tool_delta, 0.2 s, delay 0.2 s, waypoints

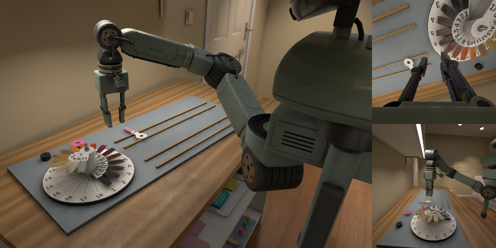R -206 373 764, -1 100 2, -86 0 -52, 30. Base. Camera 518, 1 45 89, 100 -3 0

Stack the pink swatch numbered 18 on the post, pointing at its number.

R425420553500502474500 B499500500
